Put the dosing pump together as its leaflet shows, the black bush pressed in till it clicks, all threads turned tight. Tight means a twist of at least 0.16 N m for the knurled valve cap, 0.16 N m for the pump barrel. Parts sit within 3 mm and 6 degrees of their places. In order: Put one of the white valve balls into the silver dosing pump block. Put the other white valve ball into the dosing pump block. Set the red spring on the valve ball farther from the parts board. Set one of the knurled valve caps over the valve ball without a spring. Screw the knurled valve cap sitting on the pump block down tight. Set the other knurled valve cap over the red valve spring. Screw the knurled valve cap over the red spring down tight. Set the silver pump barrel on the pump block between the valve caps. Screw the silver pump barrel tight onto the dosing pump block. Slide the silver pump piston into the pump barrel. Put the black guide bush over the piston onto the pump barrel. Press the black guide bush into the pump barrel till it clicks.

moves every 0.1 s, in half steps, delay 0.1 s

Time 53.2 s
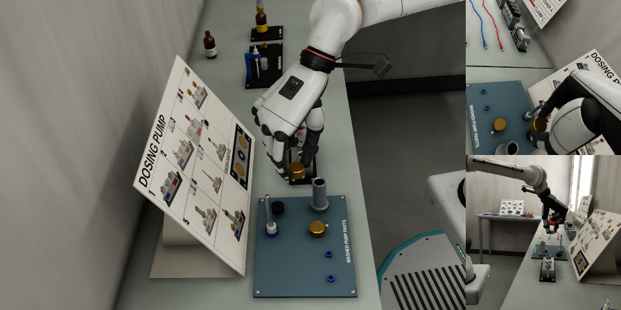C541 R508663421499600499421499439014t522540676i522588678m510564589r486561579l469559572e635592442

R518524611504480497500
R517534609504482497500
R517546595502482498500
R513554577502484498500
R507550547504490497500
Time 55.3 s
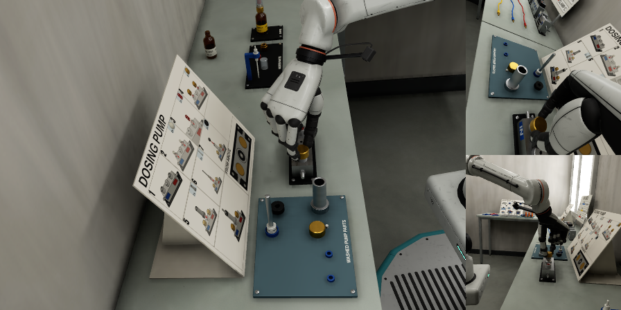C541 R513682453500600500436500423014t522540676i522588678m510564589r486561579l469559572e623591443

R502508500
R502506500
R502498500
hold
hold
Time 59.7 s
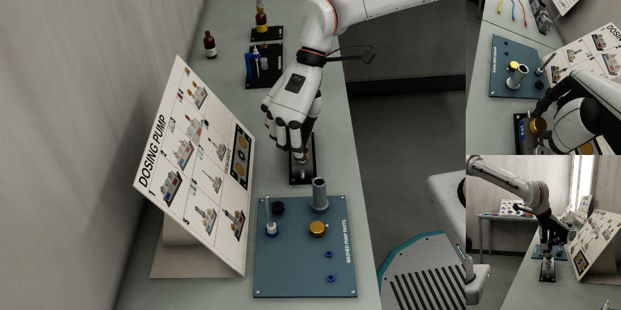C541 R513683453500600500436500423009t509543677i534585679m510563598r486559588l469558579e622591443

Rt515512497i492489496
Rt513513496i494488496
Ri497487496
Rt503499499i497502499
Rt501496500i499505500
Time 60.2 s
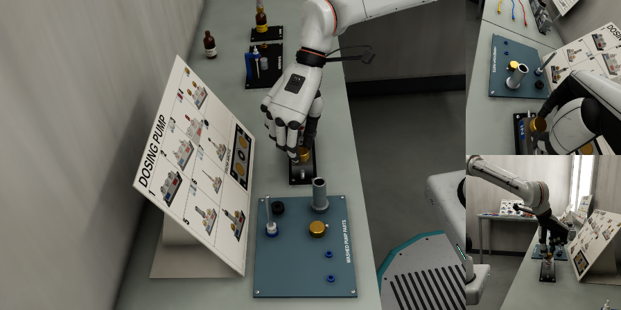C541 R513684453500600500436500423015t521540676i522589679m510563598r486559588l469558579e622591443

Rt500496500
Rt494498500i506502500
Rt486503500i513498500
Rt481508500i517493500
Rt485510500i514491500
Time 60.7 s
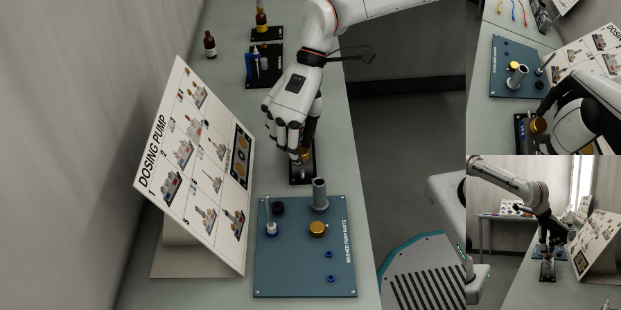C541 R513683453500600500436500423017t511539676i532591679m510563598r486559588l469558579e622591443

Rt494509500i506490499
Rt505511499i497488497
Rt510513499i492487497
Rt512509500
Rt512508499i494492497
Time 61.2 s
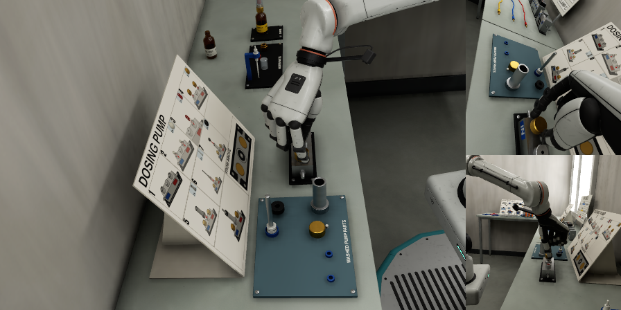C541 R513683453500600500436500423002t503548677i538580679m510563598r486559588l469558579e622591443

Rt513508498
Rt513509498i493492496
Rt514509498i493492496
R502500500t515510497i492491496
Rt514511496i492490495
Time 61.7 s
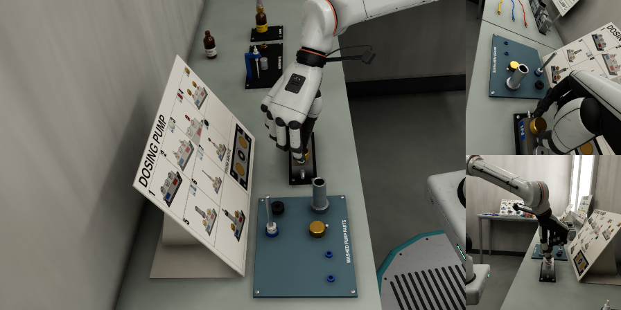C541 R513683453500600500436500423010t511543677i532586679m510563598r486559588l469558579e622591443

Rt514513496i493489496
Rt512514496i495487496
Rt505500500i496501500
Rt502497500i499503500
Rt501496500i500504500
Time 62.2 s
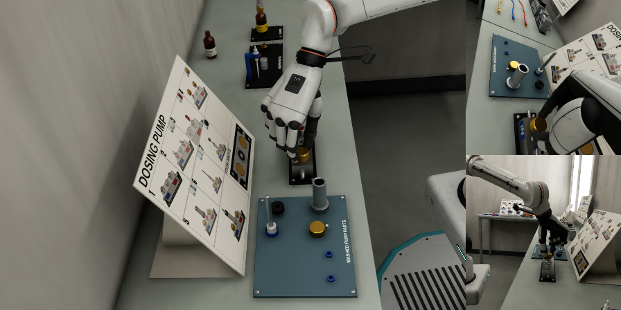C541 R513684453500600500436500423016t520539677i521589679m510563598r486559588l469558579e622591443

Rt497497500i504503500
Rt489501500i510500500
Rt483506500i517495500
Rt483510500i516491500
Rt489509499i509491499
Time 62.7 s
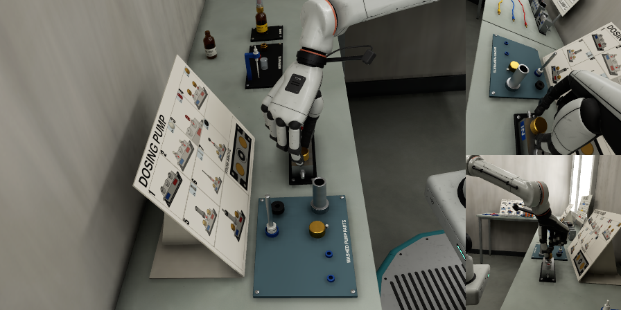C541 R513683453500600500436500423014t508541677i536589679m510563598r486559588l469558579e622591443

Rt500510499i500489498
Rt509512499i494487497
Rt511513499i493487497
Rt512508500i494492498
Rt513508499i494492497
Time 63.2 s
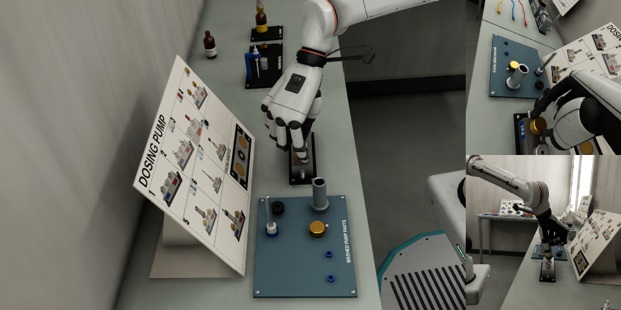C541 R513683453500600500436500423001t502549677i539579678m510563598r486559588l469558579e622591443

Rt513508498i493492496
Rt514508498i493492496
Rt515509497i492491495
Rt515511497i492491496
Rt515512496i493489496
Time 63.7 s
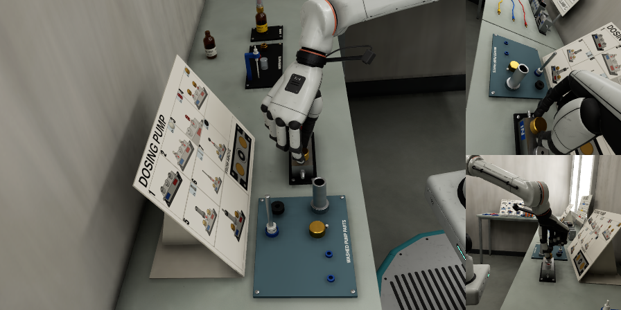C541 R513684453500600500436500423011t511542677i531586679m510563598r486559588l469558579e622591443

Rt513513496i494488496
hold
Rt503499500i497502500
Rt501496500i499505500
Rt499496500i502505500
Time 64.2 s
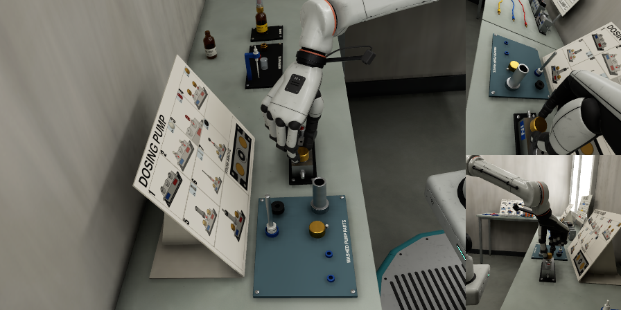C541 R513684453500600500436500423016t520539677i521589679m510563598r486559588l469558579e622591443

Rt492499500i508502500
Rt485504500i515497500
Rt482509500i517492500
Rt487510499i512490499
Rt495509500i503490499
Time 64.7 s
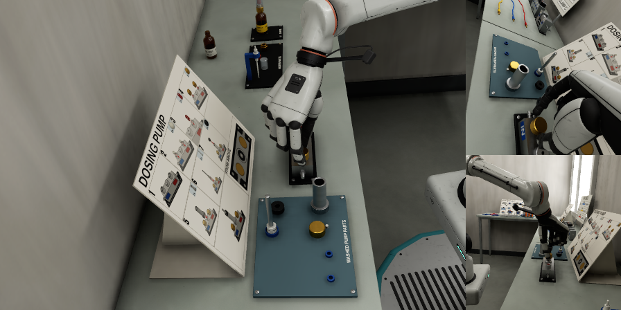C541 R513683453500600500436500423009t502544677i541585679m510563598r486559588l469558579e622591443

Rt506511499i496488497
Rt511513499i493487497
Rt512508499i494491497
Rt512508499
Rt513508499i494492497
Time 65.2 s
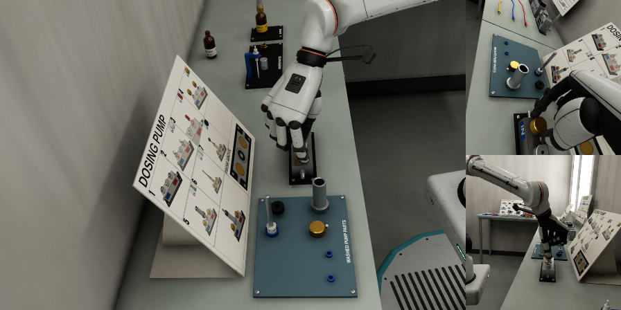C541 R513683453500600500436500423003t503548677i539580678m510563598r486559588l469558579e622591443

Rt514508498i493492496
Rt515509498i492492496
R502500500t515510497i491491496
R502500500t514512496i492490496
Rt513513496i493488496
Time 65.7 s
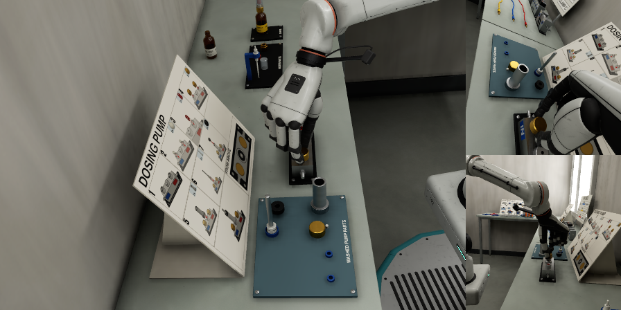C541 R513684453500600500436500423013t514541677i527587679m510563598r486559588l469558579e622591443

Rt511514496
Rt504500500i497501500
Rt502497500i499504500
Rt501496500i500505500
Rt496498499i505503499
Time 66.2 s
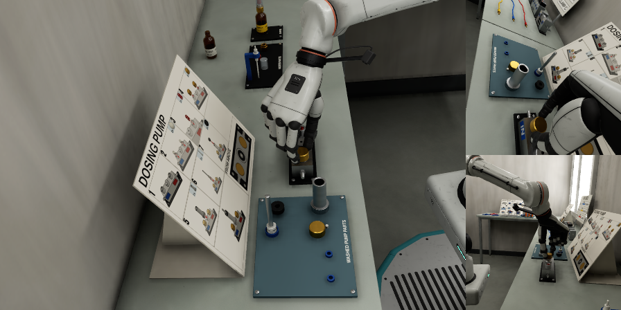C541 R513684453500600500436500423018t521538677i522591679m510563598r486559588l469558579e622591443

Rt487501500i512499500
Rt482507500i517494500
Rt484510500i516491500
Rt491509499i507491499
Rt502510499i498489498
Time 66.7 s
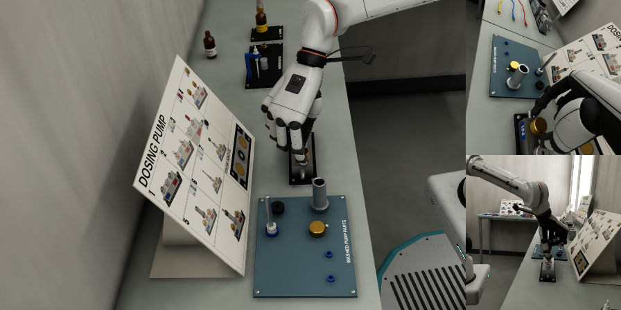C541 R513684453500600500436500423006t500546676i542584678m510563598r486559588l469558579e622591443

Rt510513499i493487497
Rt512509500
Ri495491497
Rt512508499i494492497
Rt513508498i492492496
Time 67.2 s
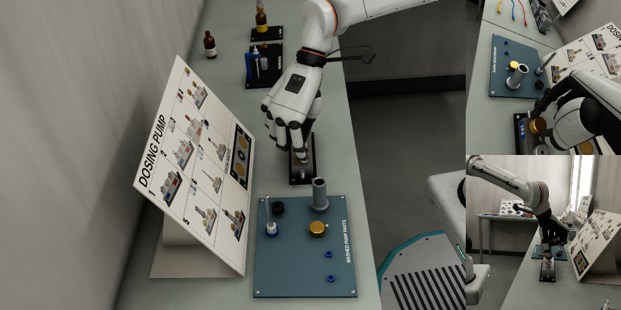C541 R513684453500600500436500423003t504548677i539580678m510563598r486559588l469558579e622591443

Rt515508498i492492496
Rt515509497i492491496
Rt515511497i492490496
Rt515513496i493489496
Rt513514496i495488496
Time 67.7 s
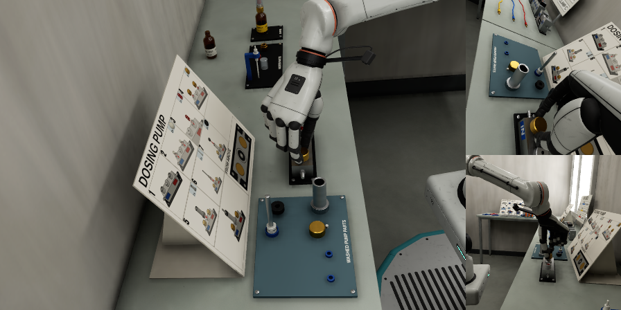C541 R513684453500600500436500423013t514541677i527587679m510563598r486559588l469558579e622591443

Rt506500499i496501499
Rt503498500i498503500
Rt501496500i499505500
Rt498497500i502503500
Rt490500500i509500500
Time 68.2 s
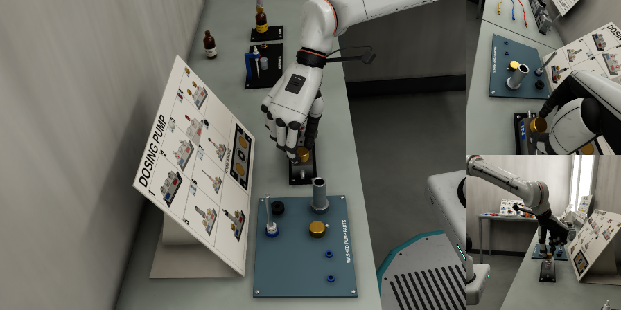C541 R513684453500600500436500423020t521537677i522592679m510563598r486559588l469558579e622591443

Rt484505500i516495500
Rt482509500i517491500
Rt488509499i511491499
Rt497510499i501490498
Rt507512499i494488497
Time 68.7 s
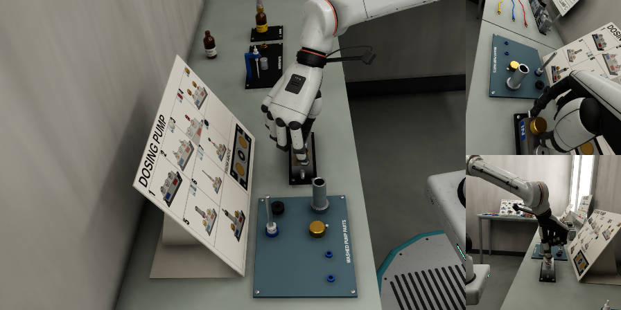C541 R513684453500600500436500423006t500546676i542583678m510563598r486559588l469558579e622591443

Rt511513499i493487497
Rt512508500i495491498
Rt512508499i494492497
Rt513508498i493492496
Rt514508498i493492496
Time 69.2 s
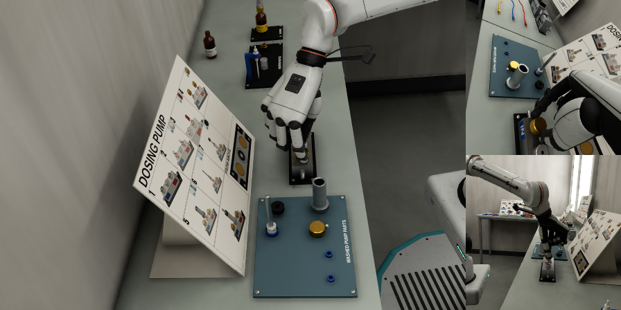C541 R513684453500600500436500423004t504547677i537581679m510563598r486559588l469558579e622591443

Rt515509497i493492496
Rt515510497i492491496
Rt515512497i492490496
Rt514513496i494488496
hold
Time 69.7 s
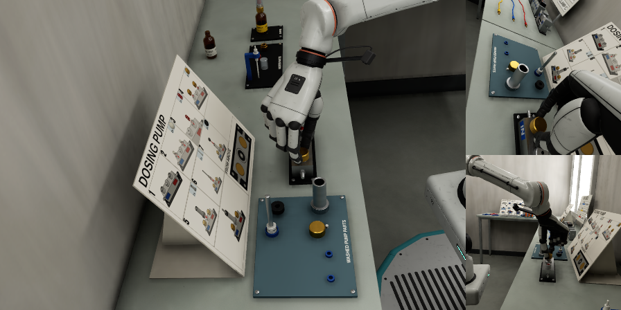C541 R513684453500600500436500423014t517540677i524588679m510563598r486559588l469558579e622591443

Rt504499500i497502500
Rt501496500i498504500
Rt500496500i500505500
Rt494498500i506502500
Rt486503500i514498500
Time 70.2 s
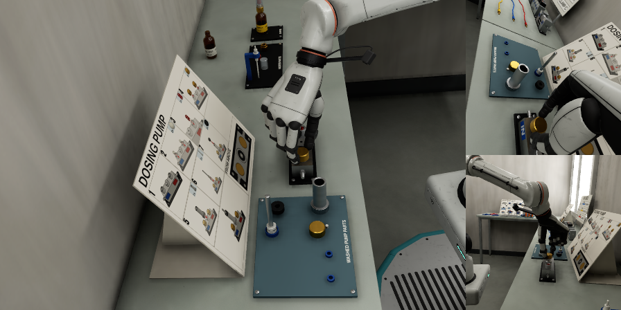C541 R513684453500600500436500423020t519536677i524593679m510563598r486559588l469558579e622591443

Rt481508500i517493500
Rt485510499i514491499
R500500502t493509499i505490499
Rt504511499i497489498
Rt510513499i493487497
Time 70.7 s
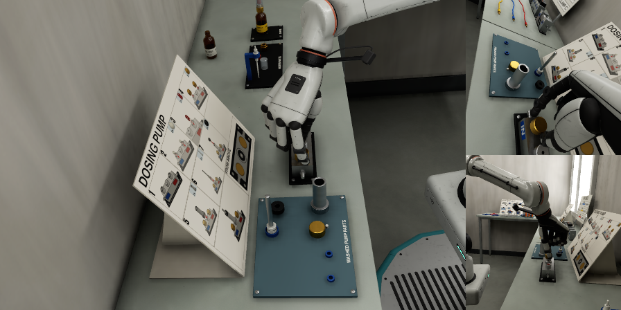C541 R513684453500600500436500423002t501548676i541580678m510563598r486559588l469558579e622591443

Rt512509500
Ri494491497
Rt513508499i494492496
Rt513508498i492492496
Rt515509497i492492496
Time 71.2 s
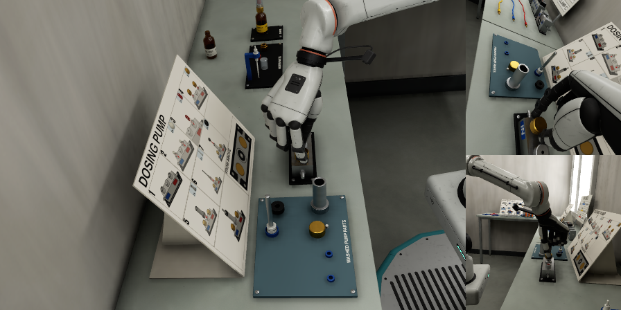C541 R513684453500600500436500423005t505546677i537582679m510563598r486559588l469558579e622591443

Rt515510497i492491496
Rt514511497i492489496
Rt513513496i493488496
Rt511514496
Rt505500499i497501499
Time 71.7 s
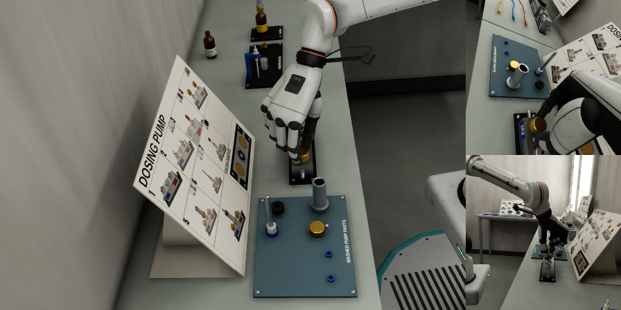C541 R513684453500600500436500423014t518541677i524588679m510563598r486559588l469558579e622591443

Rt503497499i499503499
Rt501496500i499505500
Rt497497500i503503500
Rt489500500i511500500
Rt483506500i517494500
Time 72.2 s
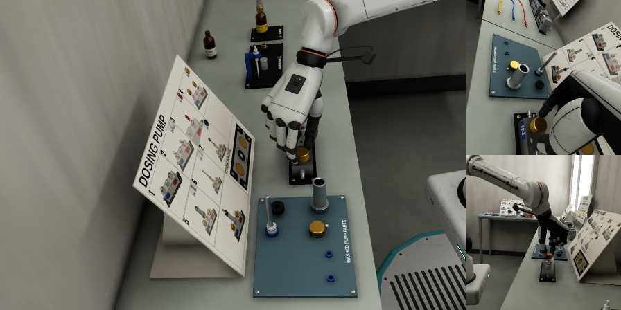C541 R513684453500600500436500423020t519536676i524593678m510563598r486559588l469558579e622591443

Rt482510500i516491500
Rt489509500i508491500
Rt500510499i500490498
Rt509512499i494487497
Rt511513498i493487496
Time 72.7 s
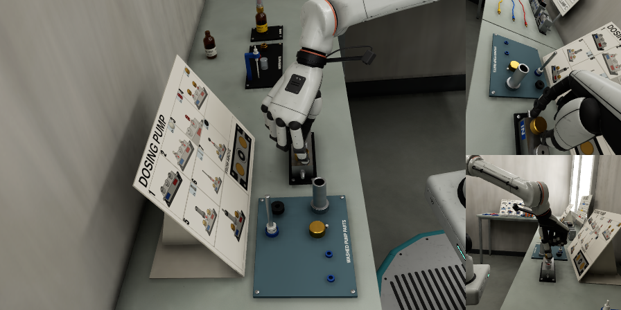C541 R513684453500600500436500423001t502549676i540580678m510563598r486559588l469558579e622591443

Rt512508500i494491498
Rt512507499i494492497
Rt513507499i493492496
Rt514508498i492492496
Rt515509497i492491495
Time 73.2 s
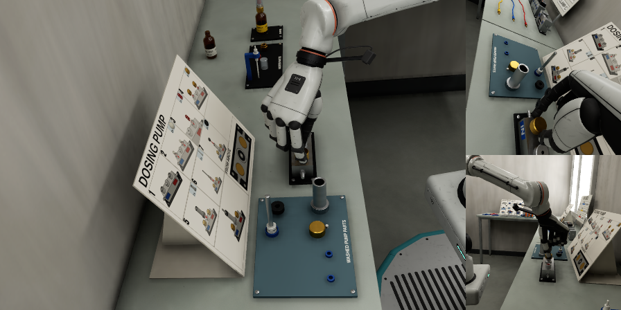C541 R513684453500600500436500423006t506545677i536583679m510563598r486559588l469558579e622591443

Rt515510497i492490496
Rt515512497i493489496
Rt513514496i494488496
Rt510515496
Rt503498499i498502499
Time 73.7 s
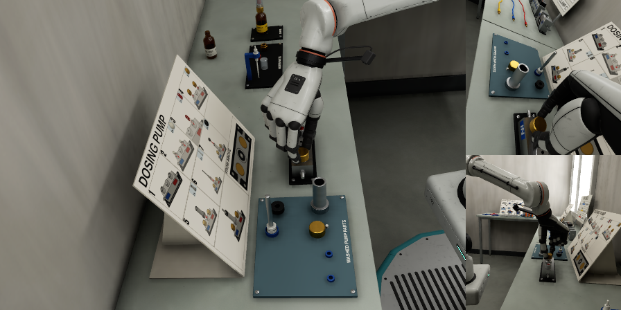C541 R513684453500600500436500423014t520541677i522588679m510563598r486559588l469558579e622591443

Rt501495500i500505500
Rt499496500i502504500
Rt492499500i508501500
Rt485504500i515496500
R500500500t482509500i517492500
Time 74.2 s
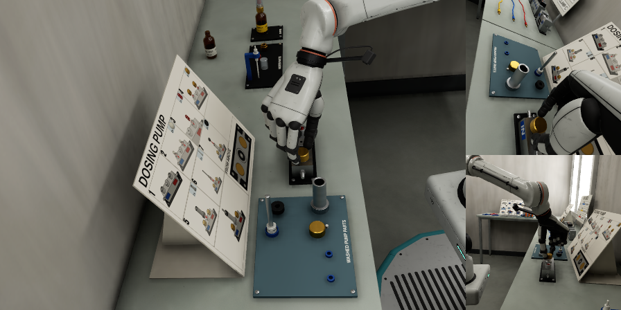C541 R513684453500600500436500423018t513538677i531591679m510563598r486559588l469558579e622591443

Rt486510500i512491500
Rt495509499i503491499
Rt505511499i495488498
Rt510513498i492487496
Rt512508499i494491497
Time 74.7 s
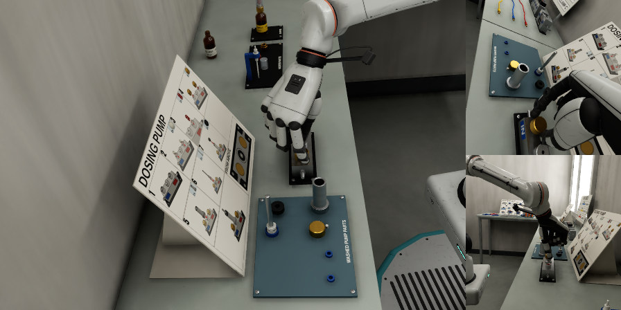C541 R513684453500600500436500423001t502549676i539580678m510563598r486559588l469558579e622591443

hold
Rt513507499i494492497
Rt513508498i493492496
Rt515509498i492492496
Rt515510497i492491496
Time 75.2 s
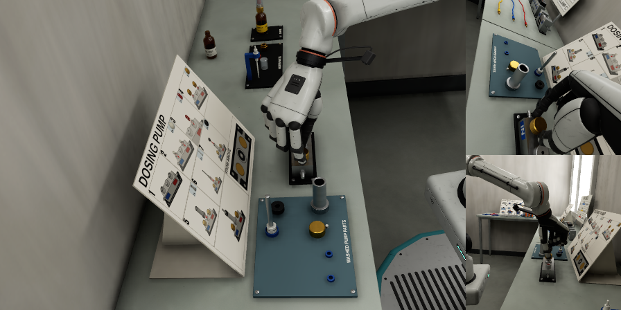C541 R513684453500600500436500423008t507544676i534584679m510563598r486559588l469558579e622591443

Rt515512497i493490496
Rt514513496i494488496
Ri496487496
Rt505499499i496501499
Rt503497500i499504500
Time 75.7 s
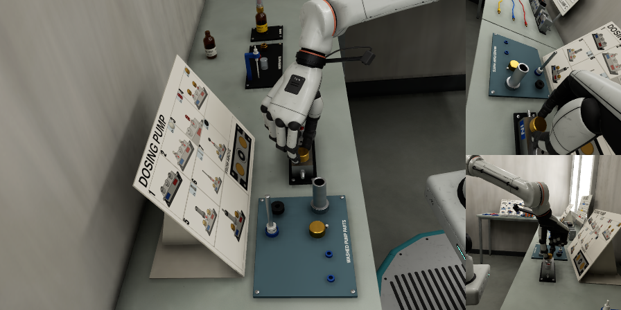C541 R513684453500600500436500423014t519540677i522588679m510563598r486559588l469558579e622591443

Rt501496500i500504500
Rt496498500i505503500
Rt487502500i512499500
Rt482507500i517494500
Rt483510500i515491500
